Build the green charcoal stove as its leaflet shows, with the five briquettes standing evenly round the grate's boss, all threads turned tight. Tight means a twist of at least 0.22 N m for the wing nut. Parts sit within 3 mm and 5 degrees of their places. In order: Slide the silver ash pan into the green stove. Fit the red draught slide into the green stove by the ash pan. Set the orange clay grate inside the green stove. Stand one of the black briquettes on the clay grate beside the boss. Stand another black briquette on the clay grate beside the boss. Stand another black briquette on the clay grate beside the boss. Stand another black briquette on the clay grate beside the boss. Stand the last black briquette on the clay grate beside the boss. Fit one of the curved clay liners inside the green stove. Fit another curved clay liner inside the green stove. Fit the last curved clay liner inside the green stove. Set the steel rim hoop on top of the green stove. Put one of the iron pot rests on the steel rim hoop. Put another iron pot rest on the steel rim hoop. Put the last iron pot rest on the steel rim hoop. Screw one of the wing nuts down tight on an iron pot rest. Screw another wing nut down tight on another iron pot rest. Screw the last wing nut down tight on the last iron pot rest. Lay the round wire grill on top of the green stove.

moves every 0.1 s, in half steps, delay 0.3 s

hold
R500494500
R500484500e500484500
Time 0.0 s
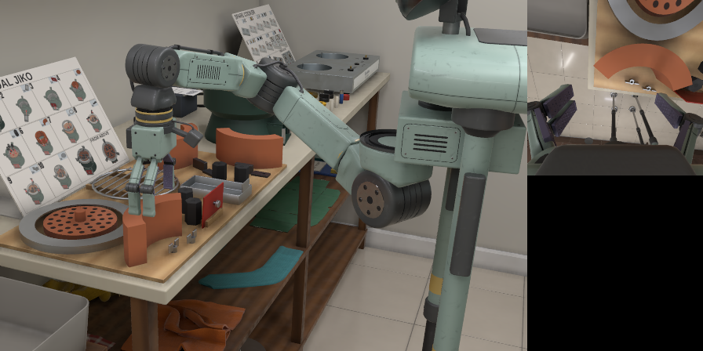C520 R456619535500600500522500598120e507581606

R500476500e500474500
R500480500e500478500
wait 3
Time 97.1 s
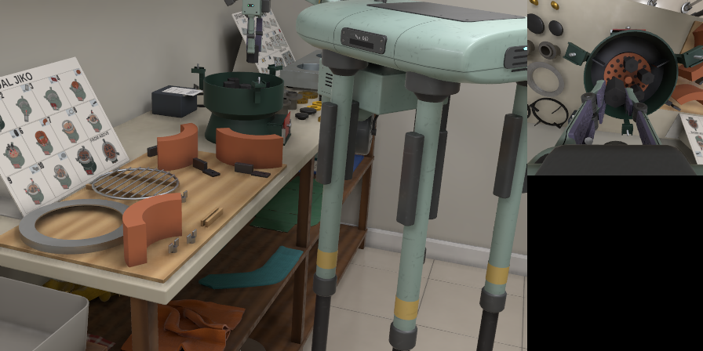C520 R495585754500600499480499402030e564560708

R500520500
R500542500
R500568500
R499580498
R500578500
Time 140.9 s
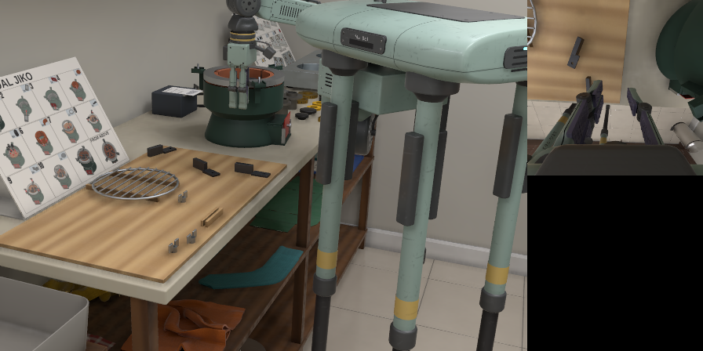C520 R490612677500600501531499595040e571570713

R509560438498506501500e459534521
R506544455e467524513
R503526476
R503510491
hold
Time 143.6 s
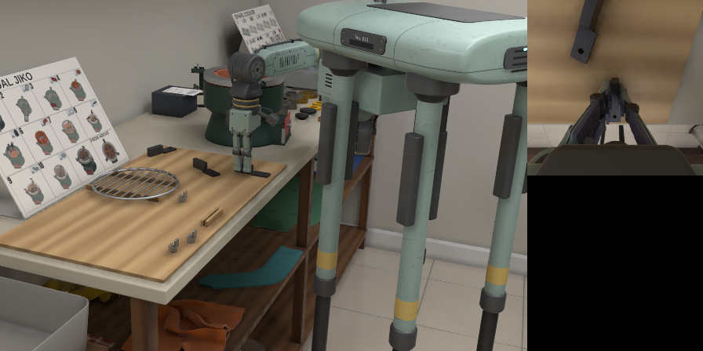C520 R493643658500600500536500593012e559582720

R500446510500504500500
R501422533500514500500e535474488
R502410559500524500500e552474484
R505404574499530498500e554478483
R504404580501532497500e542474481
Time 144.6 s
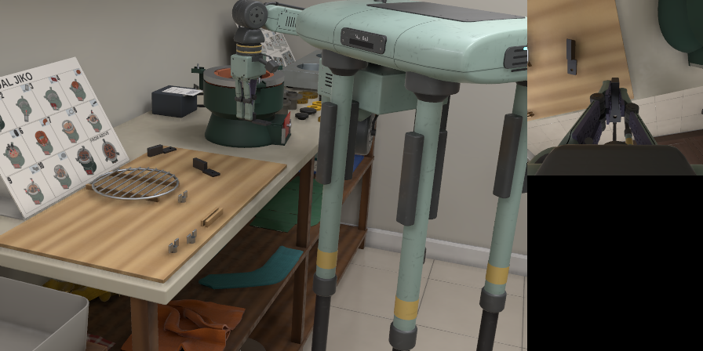C520 R494609681500600499563500578011e575572713

R505456610503544501500
R507480619502546499500e508488490
R507496609502542499500e504494495
R505504581503532501500e502500499
R502508552503522501500
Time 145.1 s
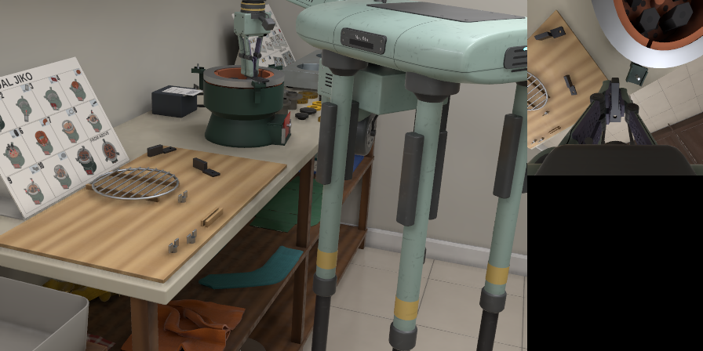C520 R496590708500600499586500550011e578566709

R499506527
hold
hold
hold
R499512498
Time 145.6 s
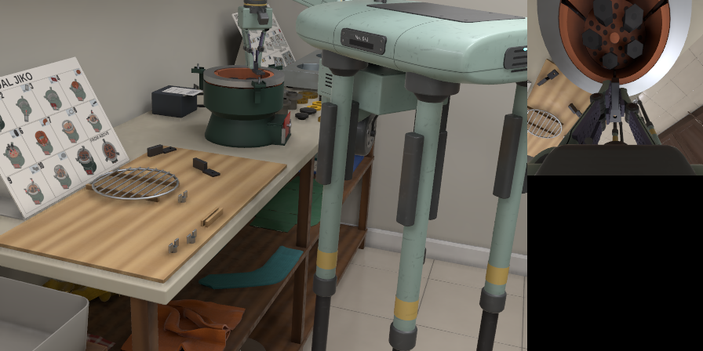C520 R497591724500600500595500531011e577567709

R499524498
R502524499
R500518500
R500514500
R500510500
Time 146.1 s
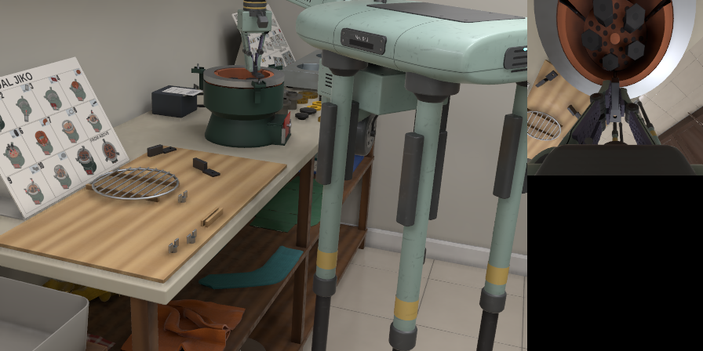C520 R496594724500600500595500531011e579568710

R500506500
hold
hold
R500500500500500500512
hold
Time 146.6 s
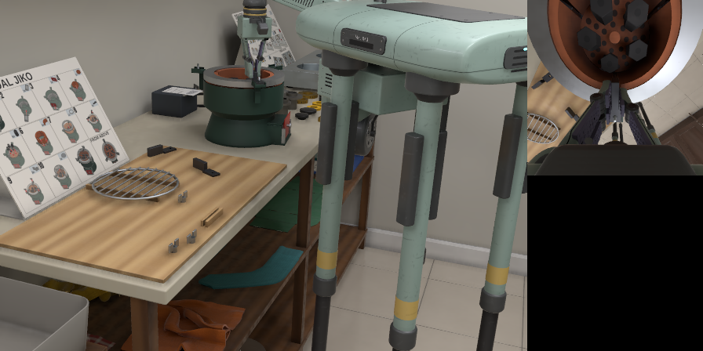C520 R496597724500600500595500531011e579570711

hold
hold
R500496500
R499474498e494482492
R495454489
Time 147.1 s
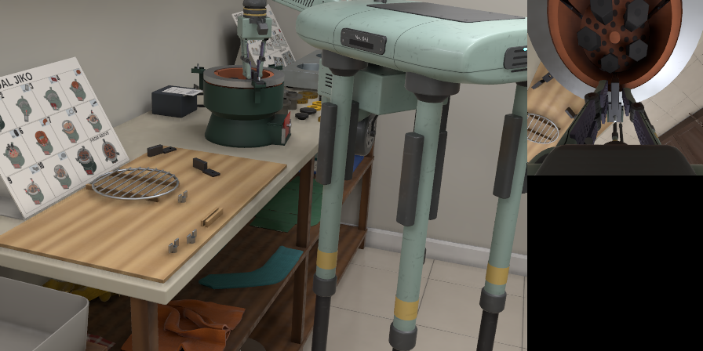C520 R496597724500600500595500531024e579570711

R477456455500492500500
R458474417500484500500
R447498398500480500500e462478497
R447520398500480500500e461484500
R450548403500480500500e450518522
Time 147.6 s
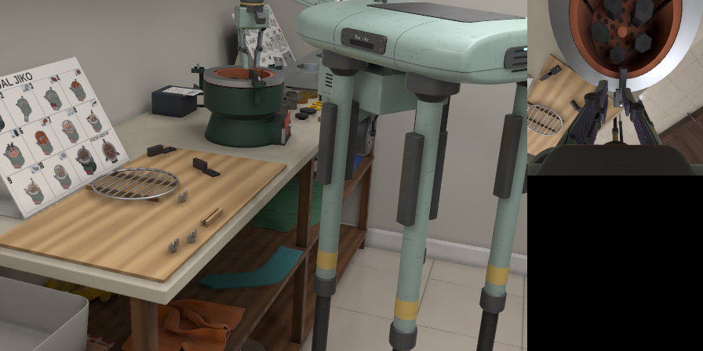C520 R491589714500600500593500537024e574564709

R456572414498482501500e448542533
R456586418498484501500
R458584422498484501500
R458586417498484501500e438530519
R457586420498484501500e424548523
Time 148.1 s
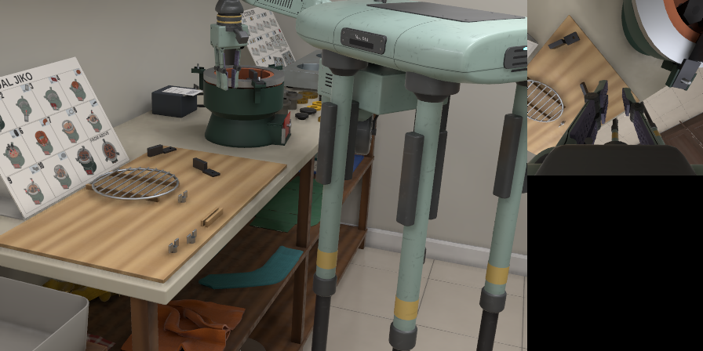C520 R478603689500600501585499552024e561568713

R461582425498484501500e422544517
R463576428498486501500e429528505
R472556444498490501500e448514499
R482538464498492501500
R491520484
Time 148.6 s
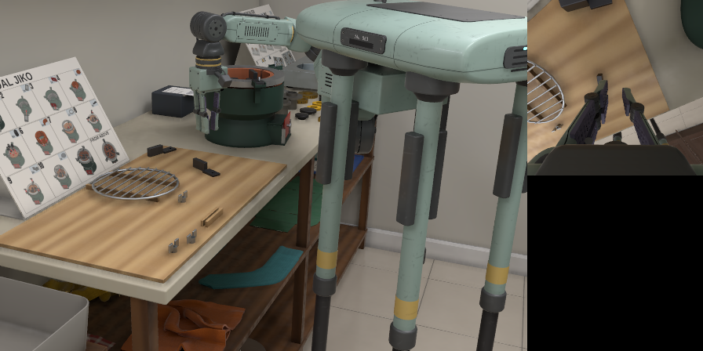C520 R467625667501600501576499564024e541577717

hold
hold
hold
R500518500500500500512
R498536501
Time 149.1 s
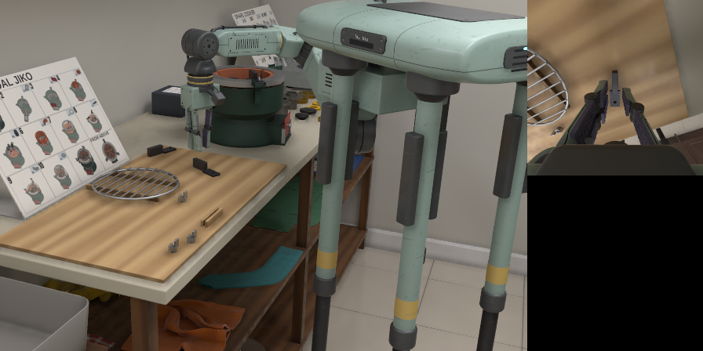C520 R465631662500600500574500567024e536578717

R498542501
R500540500
R500534500
R500530500
R500516500
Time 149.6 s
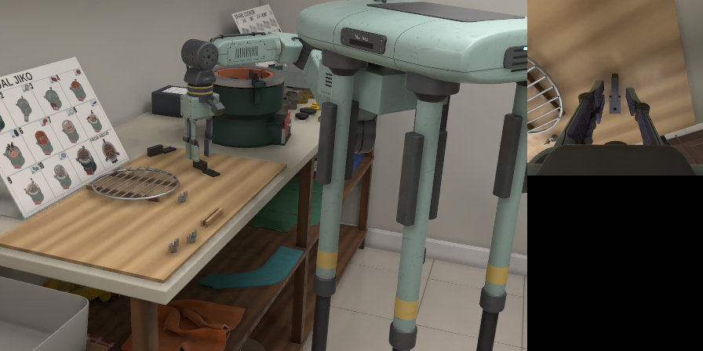C520 R465640663500600500574500567036e536582718

hold
hold
R500500500500500500464
hold
hold
hold
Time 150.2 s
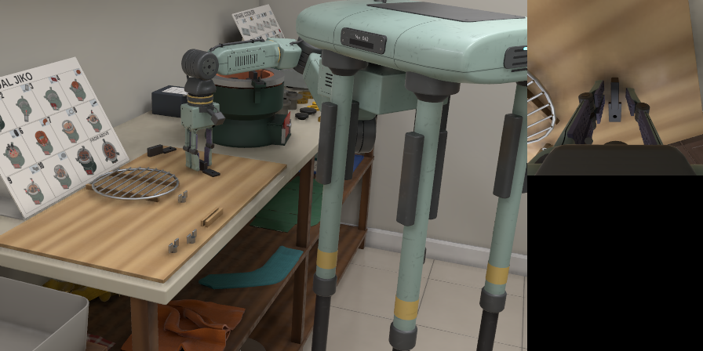C520 R465643663500600500574500567036e535584719

hold
hold
hold
hold
R500494500
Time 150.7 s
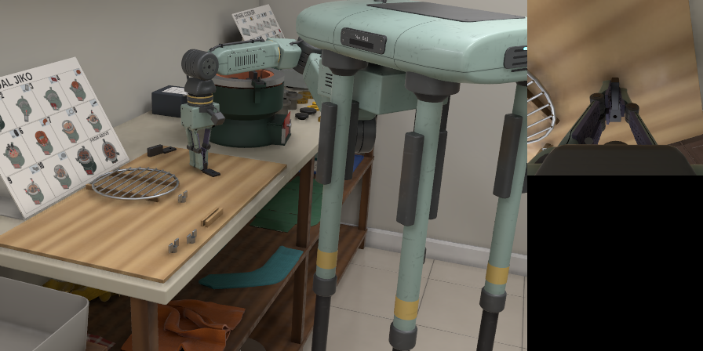C520 R465643663500600500574500567012e535584719

R501472502e507482495
R503446508500496500500
R513422530500484500500
R523408555500472500500
R529402570500466500500
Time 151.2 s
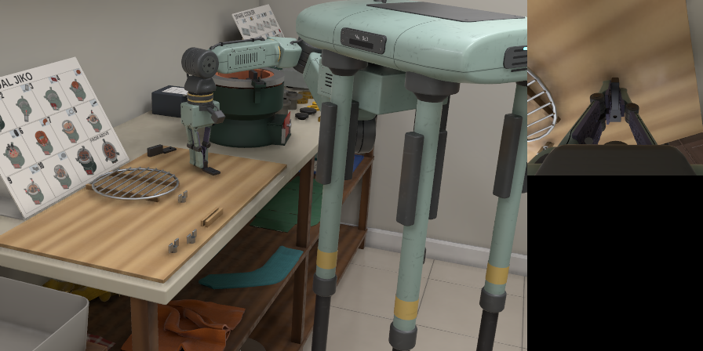C520 R465639663500600500574500567011e537581718

R528404573502466499500e544492501
R529402575502464499500e538488498
R531404573501464497500e540472492
R530406576501462497500e540462485
R532410578502462499500e540458480
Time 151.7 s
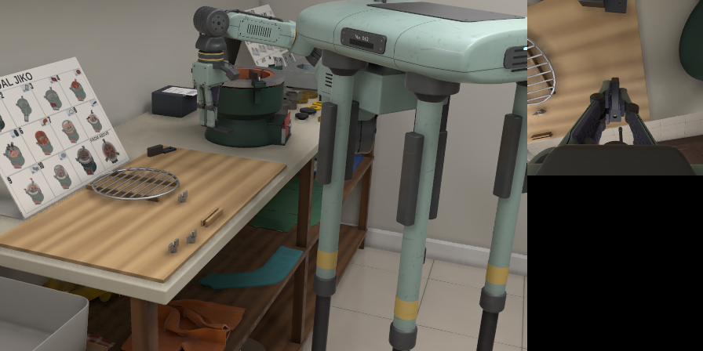C520 R471613679499600500553500585011e549579719

R535426590502456499500e542470483
R541448603500450500500e549478486
R544474610500446500500e553484485
R547488618503442501500e551488487
R547498618503442501500e539492490
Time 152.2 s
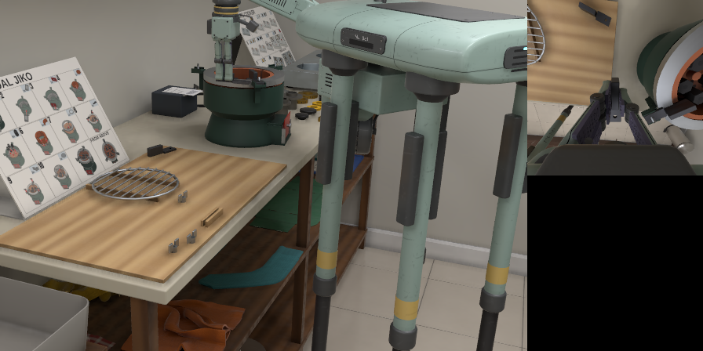C520 R481590702500600499516501599011e561571715

R548500620502442499500e535496491
R548502620502442499500e522496493
R548504620503442501500e512498497
R544506610503446501500e503502501
R539510599503452501500e495504503
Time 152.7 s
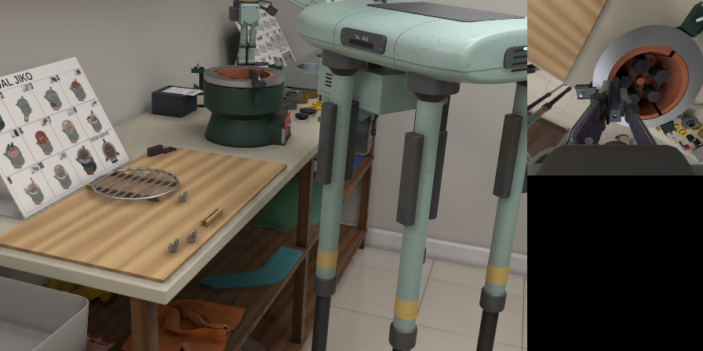C520 R493588733500600499463501593011e571569713

R529510575503464501500e493506505
R518510548503478498500e494502502
R507506522503490498500e497502502
Re500502500
R498500501
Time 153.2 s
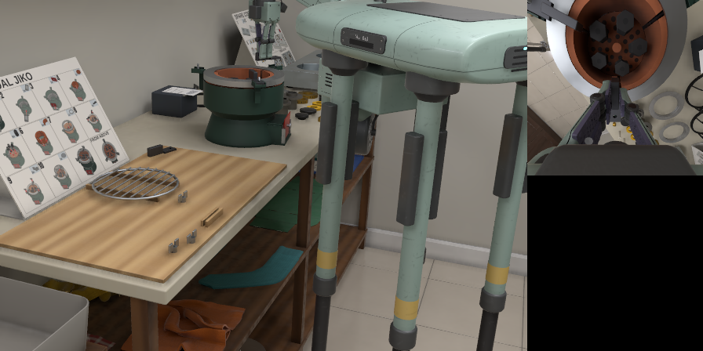C520 R504590759499600499428500569011e570570713

R501500502500500500500
hold
R500502500
R497512499
R498524501
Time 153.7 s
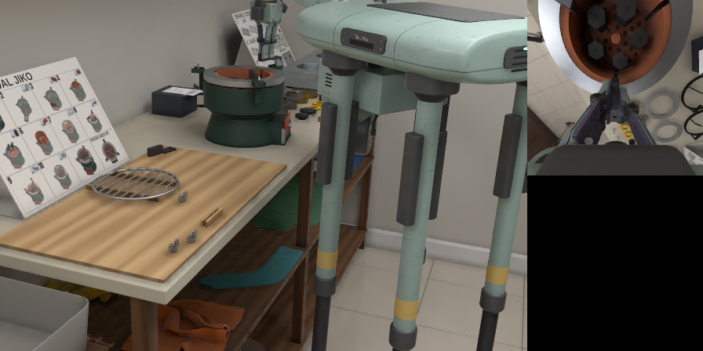C520 R504591761500600500426500567011e570570714

R498524501
R500518500
R500512500
R500510500
R500508500
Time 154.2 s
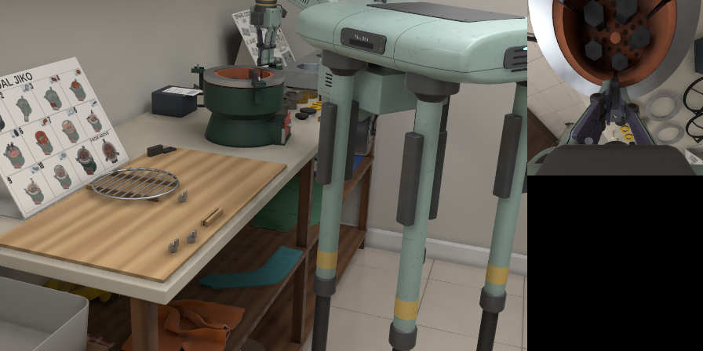C520 R504595761500600500426500567011e571573715

hold
hold
hold
R500500500500500500512
hold
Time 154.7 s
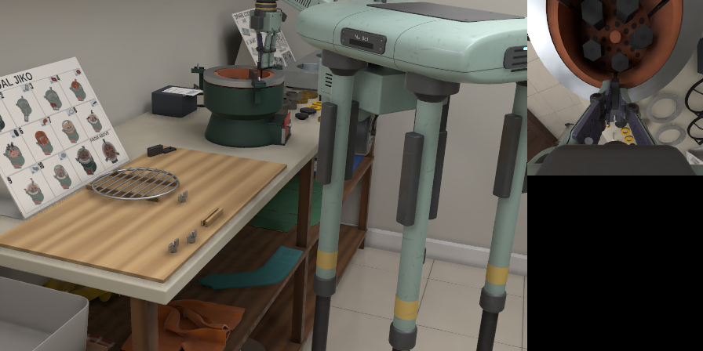C520 R504597761500600500426500567011e572574715

hold
hold
hold
hold
R500490500
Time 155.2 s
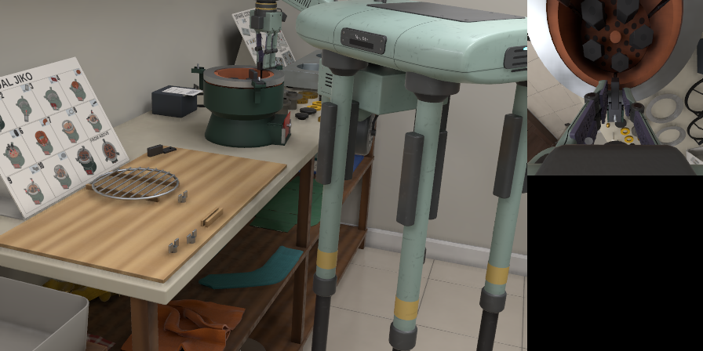C520 R504597761500600500426500567024e572574715

R500474500
R499464498e487476492
R499464498e488474489
R500474500e492482491
Re497492495
hold
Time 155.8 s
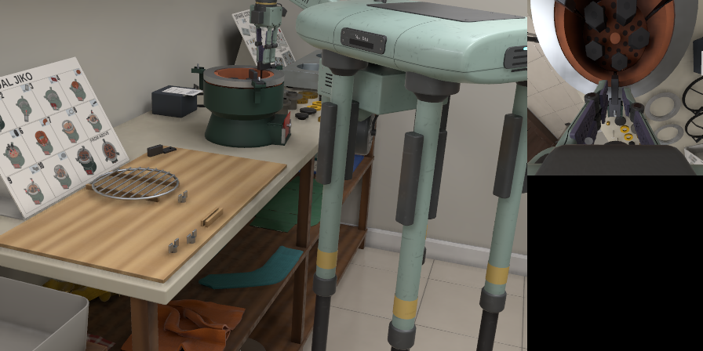C520 R504591761500600500426500567024e569570713

hold
hold
hold
B509498495
B524495486
B538492477
